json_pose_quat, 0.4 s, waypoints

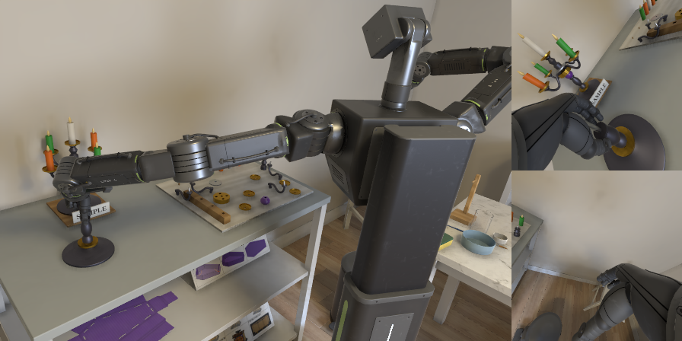R 483 -299 1184, 0 0 -100, 100 0 0, 81, tips 13 -10 103, 18 89 104, 3 90 105, -11 90 102, -24 88 86. L 198 776 936, -1 -1 -100, -99 -12 1, 28, tips 14 -19 104, 21 -60 106, 5 -58 105, -8 -33 50, -18 -34 45. Base. Camera -803 594 1543, 87 -25 -42, -24 -97 9
{"right": {"position": [0.483, -0.299, 1.184], "rotation": [0.001, -0.707, -0.707, 0.001], "gripper": 0.081, "thumb": [0.013, -0.010, 0.103], "index": [0.018, 0.089, 0.104], "middle": [0.003, 0.090, 0.105], "ring": [-0.011, 0.090, 0.102], "little": [-0.024, 0.088, 0.086]}, "left": {"position": [0.198, 0.776, 0.936], "rotation": [0.005, 0.749, -0.663, 0.000], "gripper": 0.028, "thumb": [0.014, -0.019, 0.104], "index": [0.021, -0.060, 0.106], "middle": [0.005, -0.058, 0.105], "ring": [-0.008, -0.033, 0.050], "little": [-0.018, -0.034, 0.045]}, "base": [0.000, 0.000, 0.000]}

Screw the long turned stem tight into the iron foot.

{"right": {"position": [0.482, -0.300, 1.184]}, "left": {"position": [0.196, 0.777, 0.939], "rotation": [0.001, 0.930, -0.367, -0.002], "gripper": 0.027, "thumb": [0.013, -0.019, 0.104], "index": [0.020, -0.060, 0.105], "middle": [0.005, -0.060, 0.105], "ring": [-0.008, -0.034, 0.054], "little": [-0.017, -0.033, 0.047]}}
